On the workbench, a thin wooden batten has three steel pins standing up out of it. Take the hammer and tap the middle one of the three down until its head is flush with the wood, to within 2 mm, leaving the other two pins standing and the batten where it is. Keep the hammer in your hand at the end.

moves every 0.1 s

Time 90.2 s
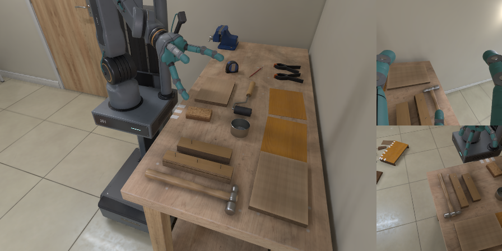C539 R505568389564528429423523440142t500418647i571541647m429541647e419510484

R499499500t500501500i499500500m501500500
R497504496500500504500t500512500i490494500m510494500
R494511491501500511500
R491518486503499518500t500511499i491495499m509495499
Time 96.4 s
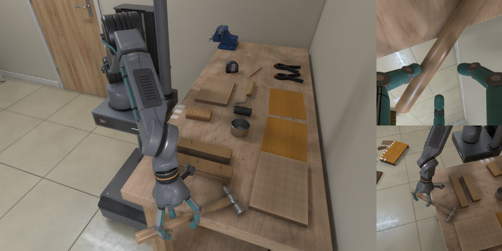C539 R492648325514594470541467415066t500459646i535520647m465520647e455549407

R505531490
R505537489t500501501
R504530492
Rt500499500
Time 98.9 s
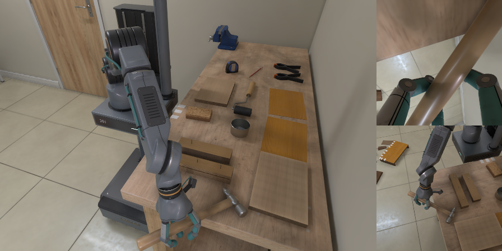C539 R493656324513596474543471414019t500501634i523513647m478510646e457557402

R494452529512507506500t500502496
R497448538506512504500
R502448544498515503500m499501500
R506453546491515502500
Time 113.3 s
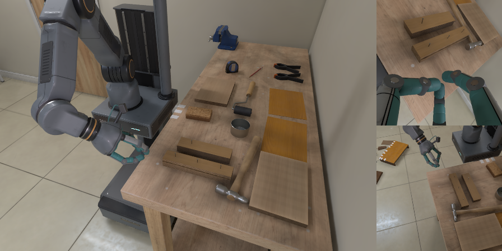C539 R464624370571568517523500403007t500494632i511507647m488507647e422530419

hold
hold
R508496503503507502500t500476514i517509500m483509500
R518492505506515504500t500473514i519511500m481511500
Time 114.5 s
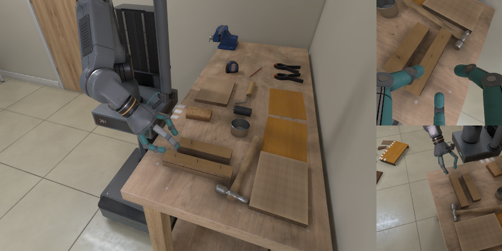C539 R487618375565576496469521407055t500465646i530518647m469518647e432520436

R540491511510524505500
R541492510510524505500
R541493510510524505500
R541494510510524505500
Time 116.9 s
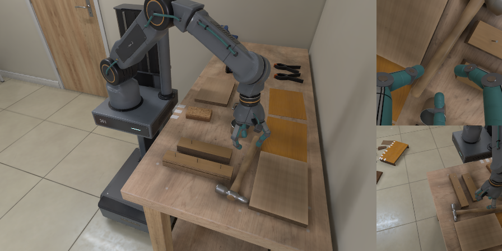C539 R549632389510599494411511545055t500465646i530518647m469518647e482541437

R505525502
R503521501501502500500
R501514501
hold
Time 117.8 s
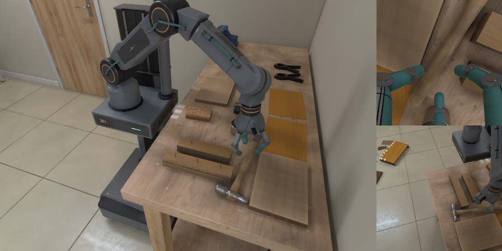C539 R550639389509599495413511547055t500465646i530518647m469518647e485545435

R498528500
R498528500
R499522500
R499516501
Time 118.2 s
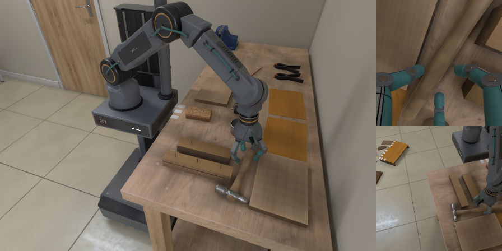C539 R550649389509599495413510547055t500465646i530518647m469518647e487548433

R499510501
hold
hold
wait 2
Rt500504501i495497500m505497500
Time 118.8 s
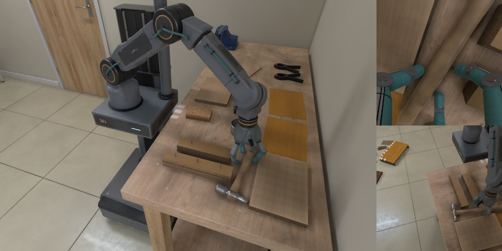C539 R550651390509599495413510547055t500465646i530518647m469518647e488549433

hold
Rt500504500i495497499m505497499
Rt500500499i495497500m505497500
Rt500499500i495497500m505497500
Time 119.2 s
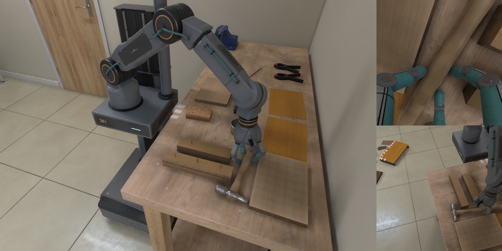C539 R550651390509599495413510547045t500468647i525515647m475515647e488549433

Rt500499500i496497500
Ri495497500m505497500
Ri495497500m505497500
Ri495497500m505497500
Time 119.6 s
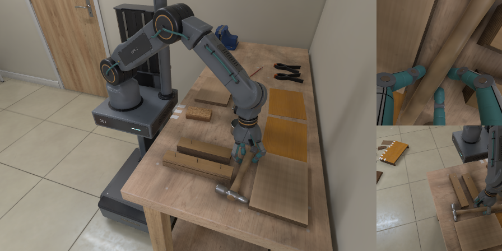C539 R550651390509599495413510547037t500467647i520511647m480512647e488549433

Ri495497500m505497500
Ri495497500m505497500
Ri495497499m506496499
Ri499499499m506496499
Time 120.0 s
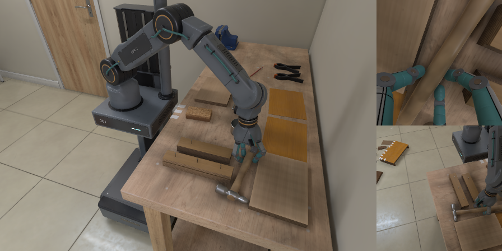C539 R550651390509599495413510547030t500466647i515509647m485509647e488549433

Rm506496499
hold
Rm505496499
Rm505496499
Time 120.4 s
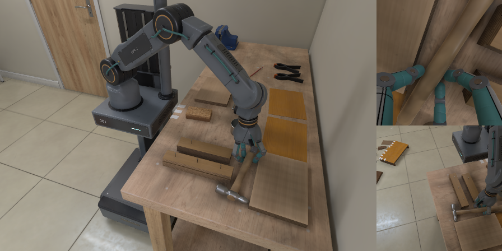C539 R550651390509599495413510547027t500465647i515508646m489508647e488549433

Rm505496499
Rm505495499
Rm505495499
R499499500t500514496i485492492m516489489
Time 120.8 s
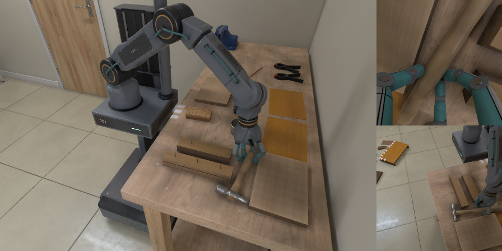C539 R550651390509599495413510547026t500464647i515508646m492506648e488549433

Rt500528489i471484479m529481474
Rt500537482i465480467m535477460
Ri469481470m532477463
Rt500536482
Ri469481471
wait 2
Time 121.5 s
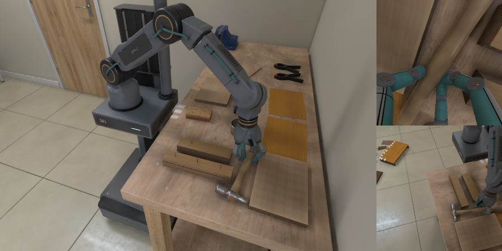C539 R550651390509599495413511548016t500468646i507506643m498506645e488549433

R497491498505500498500
R495483495510500495500
R493476492514500492500
R491473490516500491500
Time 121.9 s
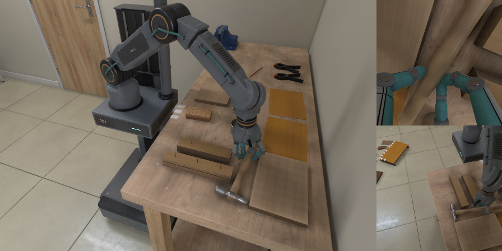C539 R549646388514599505413510549016t500468646i507506643m498506645e486549430

R491472488516500491500
R490473486516500491500
R489473484517499491500
R487474483517498491500m532477463
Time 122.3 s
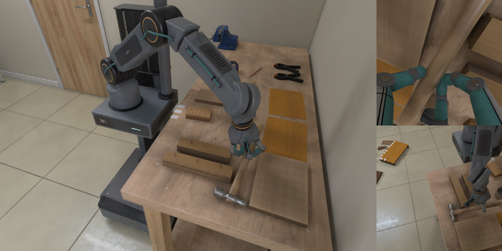C539 R546638385523595522414510550016t500468646i507506643m498506645e480549424

R485474481517497491500
R485476481516497491500
R488482486
R493490492507499496500
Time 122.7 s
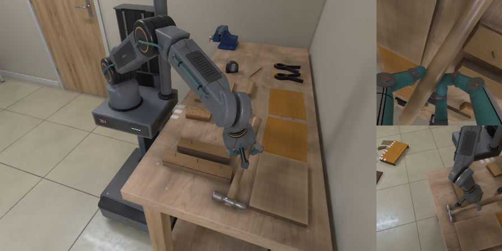C539 R543631380530588537413509549016t500468646i507506643m498506645e476553416

hold
hold
hold
hold
R489496500502493499500
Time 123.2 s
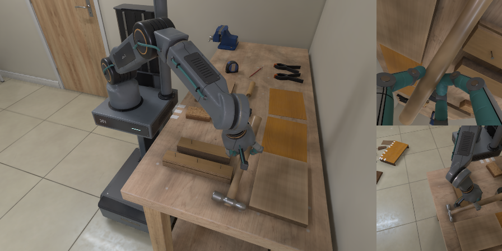C539 R542631380531587539413509549016t500468646i507506643m498506645e475554414

R480494499504486499500
R472492498505479498500
R470492497505477498500
R469493497505476499500
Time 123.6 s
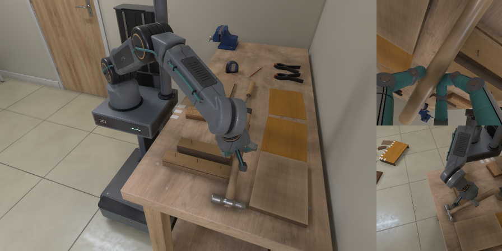C539 R535629379525584547406509533016t500468646i507506643m498506645e474557411

R469494496504475499500
R470496496503475500500
R471498496501474500500
R471499496500474500500
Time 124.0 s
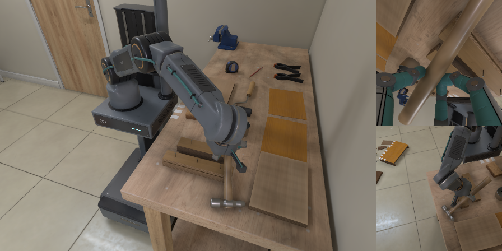C539 R526628378512583555401509508016t500468646i507506643m498506645e474562407

R472500495499474500500
R472500494499475500500
R472501493498475500500
R473501491498475500500
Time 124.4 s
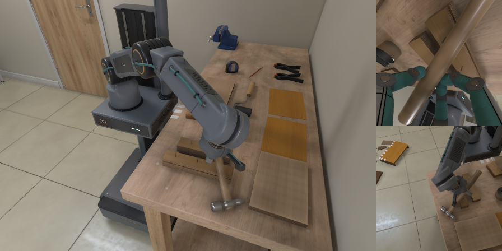C539 R517628376497583555402509481016t500468646i507506643m498506645e474565406

R473502490498474499500
R474502488498474499500
R475502487497474499500
R476502486497474498500
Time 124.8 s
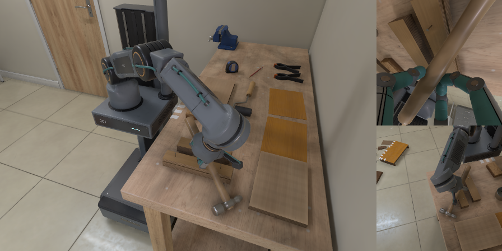C539 R508629372483585550411509455016t500468646i507506643m498506645e474567405

R476503484497475498500
R477504483496475497500
R478505482496475496500
R479506481495475495500
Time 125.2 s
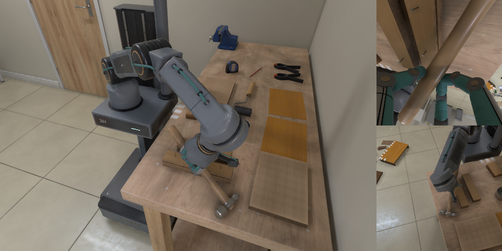C539 R501631366473587541427509432016t500468646i507506643m498506645e474565405

R480507480496475495500
R481508478496476494500
R483508477496476493500
R484509476496476492500
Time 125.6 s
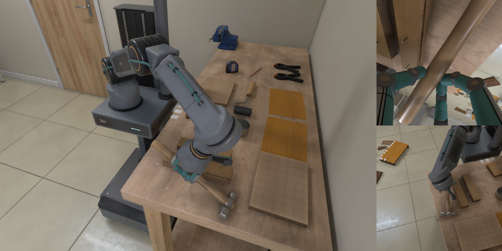C539 R494634359469590530448510415016t500468646i507506643m498506645e471563406

R486509475496476491500
R487510473496476491500
R489510472497477491500
R491511471497477491500
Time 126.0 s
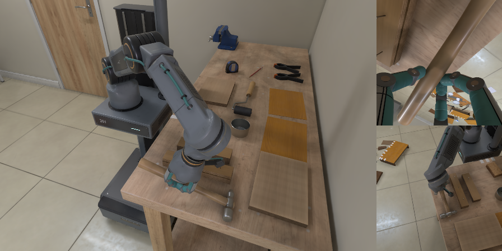C539 R491638350472594518472510404016t500468646i507506643m498506645e468561405

R492512471498477490500
R495513471499477489500
R496514471499477488500
R498515471500478488500
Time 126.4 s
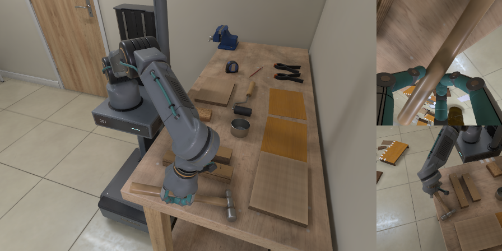C539 R489642341479597511498511401016t500468646i507506643m498506645e465564402

R501515471500478488500
R503516470501478488500
R506515470502478488500
R507513473503480489500
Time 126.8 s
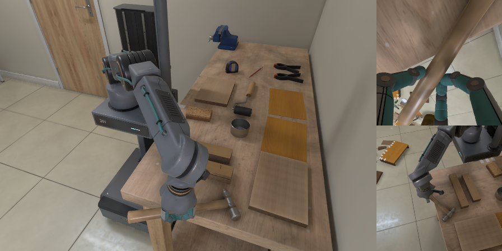C539 R490647332488599509520511403016t500468646i507506643m498506645e463572396

R507511477502482491500
R505507486501488494500
hold
R500500498
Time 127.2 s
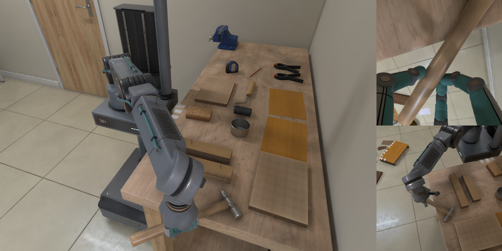C539 R492651325496599510538510408016t500468646i507506643m498506645e463586391

hold
hold
R500498501500499500500
hold
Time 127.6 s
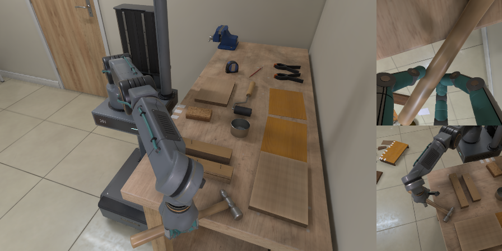C539 R492651325496599510539510408016t500468646i507506643m498506645e463587391

hold
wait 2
R499498501
R499499501t500527488i476485479m527481474
Rt500510497i491494494m510493493
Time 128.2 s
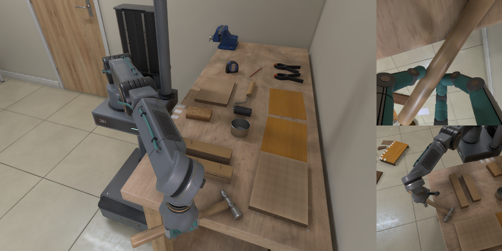C539 R492651325496599510539511409016t500467646i507506643m498506645e463588391

Rt500499500i501500500m499500500
Rt500497500i502501500m498501500
Rt500496500i504502500m496502500
Rt500486500i519511502m478511500
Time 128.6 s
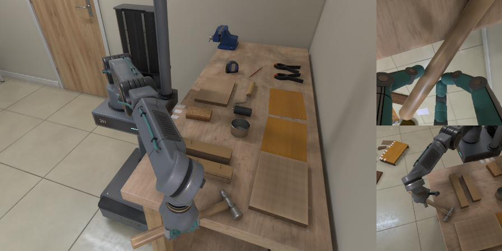C539 R492651325496599510540511409024t500464646i511507643m494508646e463588391

Rt500490501i520511503m475512501
Rt500496500i518509502m478510500
Rt500505500m487505500
Rt500508500i505502501
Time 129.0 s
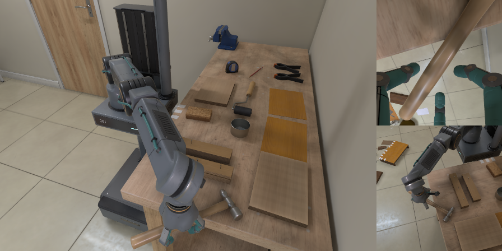C539 R492651325496599510540511409059t500459646i530518646m470519646e463588391

hold
Rt500503500
hold
hold
R496502501496500498500
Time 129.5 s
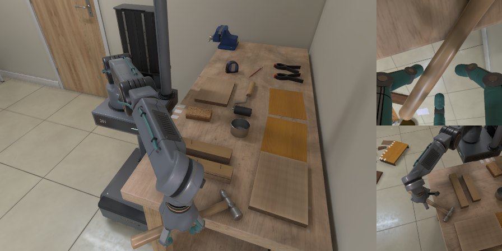C539 R492651325496599510540511409058t500463647i532518647m468519646e463588391

R492505502491501496500
R489508503487501494500
R489511503484501493500
R489515501482501492500
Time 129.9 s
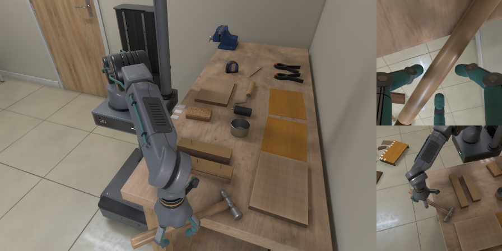C539 R490654325500600499539499408058t500463647i532518647m468519646e460570395

R490518498481500492500
R491521496481500492500
R493523494481500492500
R495521495483500492500
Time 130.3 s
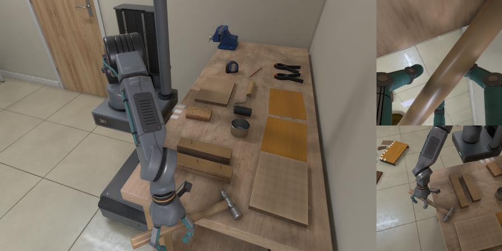C539 R487661323510597477538475411058t500463647i532518647m468519646e456560399

R497513496488500495500
R498506498493500497500
hold
hold
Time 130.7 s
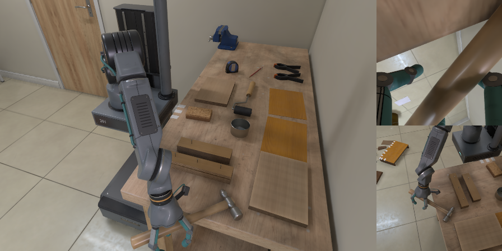C539 R487664322513594469536466413058t500463647i532518647m468519646e455558400

hold
Rt500505500i496498500m504497500
Rt500514503i491495500m509494500
Rt500523497
Rt500528491
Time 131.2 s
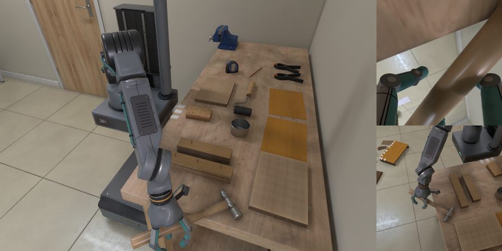C539 R487664321513594469536466413039t500476648i525515647m475515646e455558400

Rt500529486
Rt500525486
Rt500521487
Rt500514491
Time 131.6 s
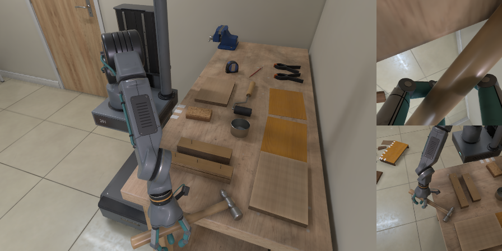C539 R487664321513594469537466413025t500509631i523513647m477513646e455558400

hold
Rt500506494
Rt500502497
Rt500501496
Rt500495500
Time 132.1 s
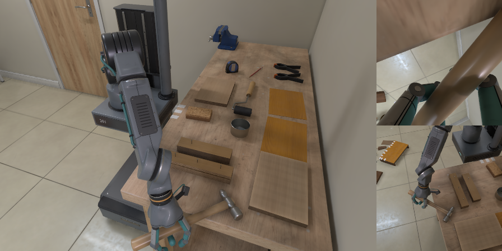C539 R487664321513594469537466413031t500518624i523513647m477513646e455558400

Rt500491503
Rt500484517
Rt500492511
Rt500499503
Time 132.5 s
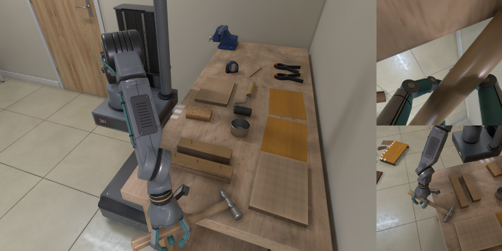C539 R487664321513594469537466413023t500505636i523513647m477513646e455558400

Rt500505496
Rt500505496
Rt500503498
hold
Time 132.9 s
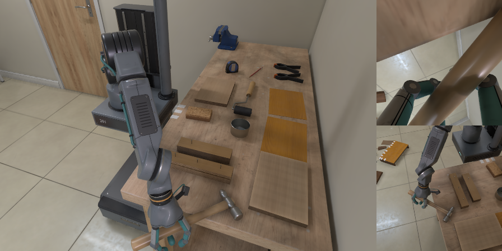C539 R487664321513594469537466413027t500511631i523513647m477513646e455558400

hold
hold
hold
R497481509506501503500
R496464517512502505500t500501498
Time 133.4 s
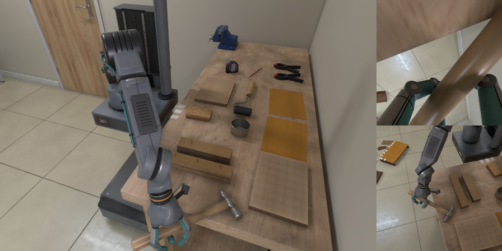C539 R487664322513594470537467413027t500511631i523513647m477513646e455558400

R497447526514505506500t500501497
R500441532511508505500t500499498
R505440537503511502500t500496500
R509442541495512501500t500494501
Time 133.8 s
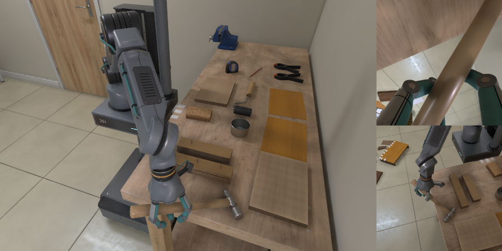C539 R487645332506598480530479407025t500508630i523513647m477513646e455548407

R513450540487510500500t500495500
R514460536482506501500t500498498
R511474526485503501500t500504495
R506486515491501500500t500506494
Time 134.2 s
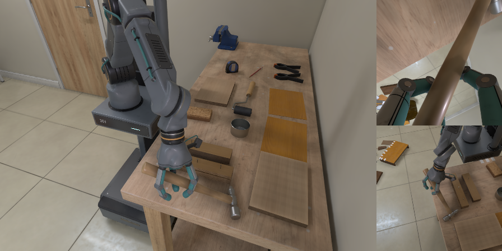C539 R491633342503594465524465409023t500505629i523513647m477513646e456534422

R502494506t500505495
Rt500503496
hold
hold
R500497503494498501500
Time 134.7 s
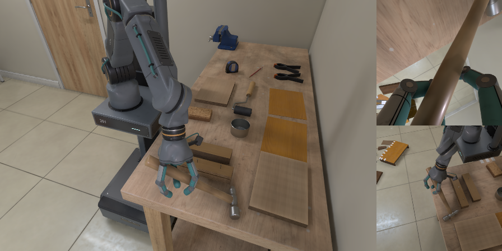C539 R491632343503592462523462410026t500510623i523513647m477513646e455532425

R501496505487497503500
R502494508482495504500
R504494509480494504500
R505493509479493504500t500501499
